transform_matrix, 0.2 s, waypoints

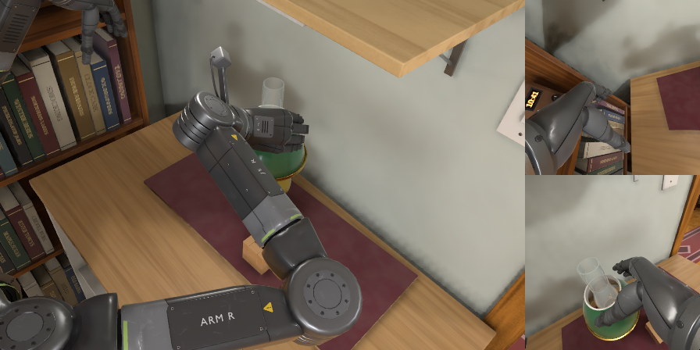R 585 -287 292, 70 26 -66, 35 -94 0, 96, tips 15 -12 123, 21 105 124, 4 106 125, -12 107 122, -28 104 102. L 599 83 351, 0 0 -100, -100 0 0, 96, tips 15 12 123, 21 -106 124, 4 -106 125, -13 -107 122, -28 -104 102. Base. Camera -61 -502 850, 66 22 -72, 38 -92 5
right matrix: 0.623 0.346 0.701 0.585 0.228 -0.938 0.260 -0.287 0.748 -0.002 -0.664 0.292; gripper: 0.096; thumb: 0.015 -0.012 0.123; index: 0.021 0.105 0.124; middle: 0.004 0.106 0.125; ring: -0.012 0.107 0.122; little: -0.028 0.104 0.102
left matrix: 0.000 -1.000 -0.004 0.599 -1.000 0.000 0.002 0.083 -0.002 0.004 -1.000 0.351; gripper: 0.096; thumb: 0.015 0.012 0.123; index: 0.021 -0.106 0.124; middle: 0.004 -0.106 0.125; ring: -0.013 -0.107 0.122; little: -0.028 -0.104 0.102
base: 0.000 0.000 0.000

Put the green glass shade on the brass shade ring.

right matrix: 0.623 0.346 0.701 0.546 0.228 -0.938 0.260 -0.295 0.748 -0.002 -0.664 0.322; thumb: 0.016 -0.012 0.123; index: 0.021 0.106 0.124; middle: 0.004 0.107 0.125; little: -0.028 0.104 0.103
left matrix: 0.001 -1.000 -0.004 0.598 -1.000 -0.001 0.002 0.083 -0.002 0.004 -1.000 0.351
